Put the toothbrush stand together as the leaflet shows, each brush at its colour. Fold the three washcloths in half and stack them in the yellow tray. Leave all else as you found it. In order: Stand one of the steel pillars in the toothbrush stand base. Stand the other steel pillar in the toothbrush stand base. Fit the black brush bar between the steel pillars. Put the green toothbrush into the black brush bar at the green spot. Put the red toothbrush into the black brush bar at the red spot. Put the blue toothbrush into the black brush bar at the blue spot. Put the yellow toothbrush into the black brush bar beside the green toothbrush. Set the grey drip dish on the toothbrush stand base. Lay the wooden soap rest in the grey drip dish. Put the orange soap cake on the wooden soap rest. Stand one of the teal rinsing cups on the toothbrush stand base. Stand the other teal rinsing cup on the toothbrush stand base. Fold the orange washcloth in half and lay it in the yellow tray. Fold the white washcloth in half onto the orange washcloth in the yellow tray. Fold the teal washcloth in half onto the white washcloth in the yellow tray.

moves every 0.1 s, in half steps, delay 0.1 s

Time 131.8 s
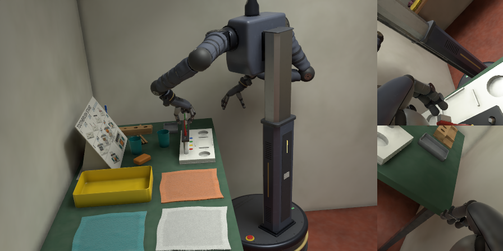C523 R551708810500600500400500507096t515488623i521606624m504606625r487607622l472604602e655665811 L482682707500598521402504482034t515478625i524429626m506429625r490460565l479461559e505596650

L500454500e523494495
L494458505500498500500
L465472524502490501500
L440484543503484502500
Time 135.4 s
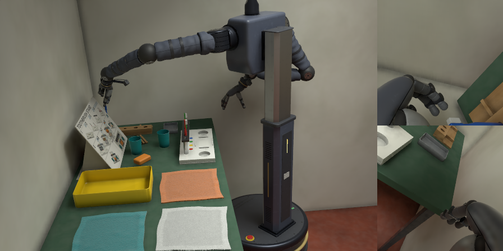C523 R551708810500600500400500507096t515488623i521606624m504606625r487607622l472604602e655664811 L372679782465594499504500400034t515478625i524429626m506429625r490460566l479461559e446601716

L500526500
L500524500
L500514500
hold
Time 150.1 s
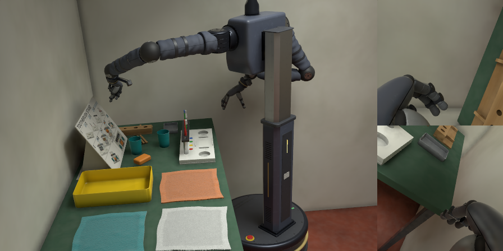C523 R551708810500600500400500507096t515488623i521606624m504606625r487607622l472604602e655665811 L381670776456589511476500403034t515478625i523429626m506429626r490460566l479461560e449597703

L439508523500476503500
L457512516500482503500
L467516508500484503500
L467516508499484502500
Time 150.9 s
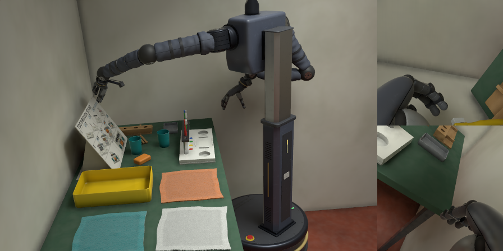C523 R551708810500600500400500507096t515488623i521606624m504606625r487607622l472604602e655665811 L362676781454589499503500400034t515478625i523429626m506429626r490460566l479461560e446605721

L501524498
L503526500
L500526500
L499524502
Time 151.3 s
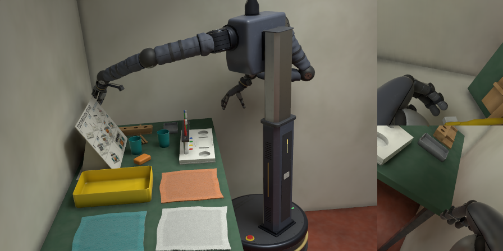C523 R551708810500600500400500507096t515488623i521606624m504606625r487607622l472604602e655665811 L361682781454589498503500400034t515478625i523429626m506429626r490460566l479461560e446609723

L500514500
hold
L500498500
hold
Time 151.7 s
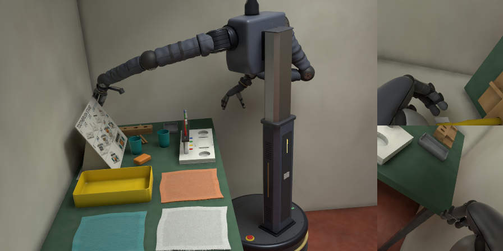C523 R551708810500600500400500507096t515488623i521606624m504606625r487607622l472604602e655665811 L361684781454589498503500400034t515478625i523429626m506429626r490460566l479461560e446610724

hold
hold
hold
Lt500493500i500506500m500506500
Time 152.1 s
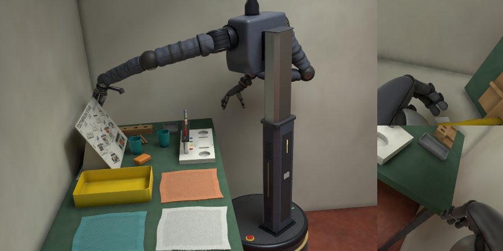C523 R551708810500600500400500507096t515488623i521606624m504606625r487607622l472604602e655665811 L361684781453589498503500400034t515478625i523429626m506429626r490460566l479461560e446610724

hold
Lt500494500i500506500m500506500
Lt500494500i500506500m500506500
Li500506500m500506500
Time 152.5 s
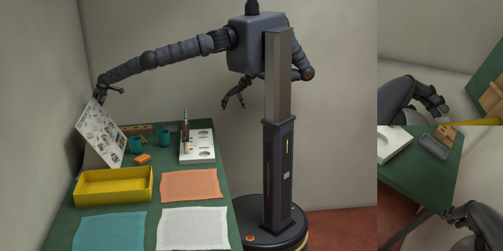C523 R551708810500600500400500507096t515488623i521606624m504606625r487607622l472604602e655665811 L361684781453588498503500400020t515471625i523435626m506436626r490460566l479461560e446610724

Lt500495500i500506500m500506500
Lt500494500i500506500m500506500
Lt500498500i500506500m500501500
Lt500499499
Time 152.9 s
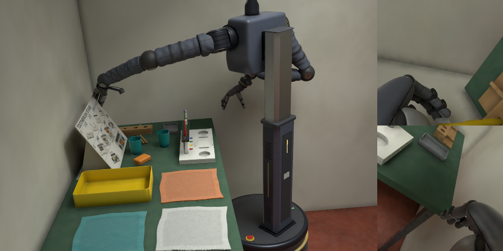C523 R551708810500600500400500507096t515488623i521606624m504606625r487607622l472604602e655665811 L361684781453588498503500400010t515467626i524443626m506441627r490460566l479461560e446610724

Lt500493498i500503499m500504498l500500499
Lt500491497i499502498m500506497r500500497l500500497
Lt500493498i500500499m500505498
Lm499506498r500500497
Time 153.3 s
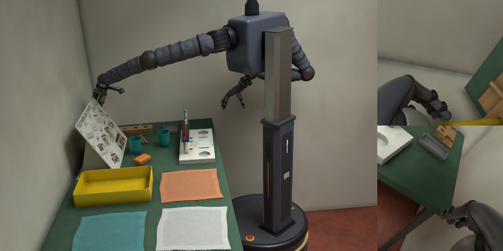C523 R551708810500600500400500507096t515488623i521606624m504606625r487607622l472604602e655665811 L361684781453589498503500400006t516465624i523446625m507441626r490460564l479460557e446610724

Lr500500497l501500498
Li500501500l501499498
hold
Lr500499498l500499498
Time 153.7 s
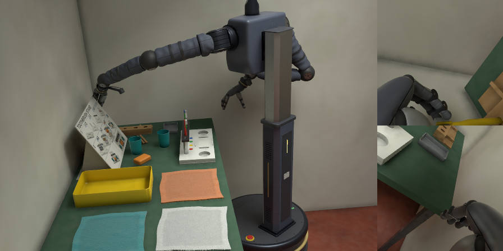C523 R551708810500600500400500507096t515488623i521606624m504606625r487607622l472604602e655665811 L361684781453588498503500400006t516465624i524446625m506442626r490460561l479460555e446610724

L500494500
L500482500r500499499
L500474500t498494498m500506497r500499499
L501472498
L501472498i499501499
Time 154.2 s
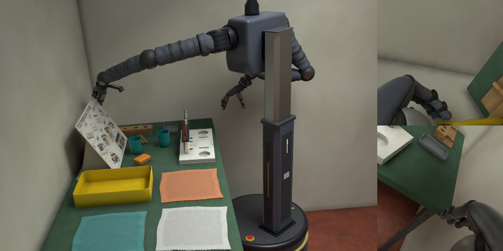C523 R551708810500600500400500507096t515488623i521606624m504606625r487607622l472604602e655665811 L361680781453588498503500400006t516465624i524446625m506442626r490459559l478459554e446607722

L502472501
L507466500500502500500t499493498l500500499
L518454498500506500500
L527444500500510500500r500499499
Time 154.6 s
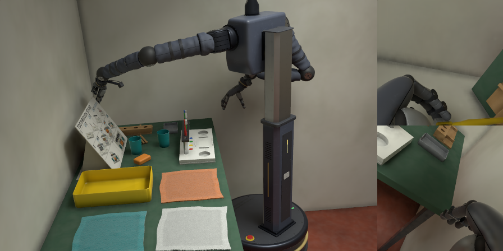C523 R551708810500600500400500507096t515488623i521606624m504606625r487607622l472604602e655665811 L362673781453588499502500400006t516465624i523447624m506442626r490458559l478459553e446602717

L530442499500512500500
L539454491500516500500m500506497
L555470475500520500500t498492498r500500499
L567482462501524498500
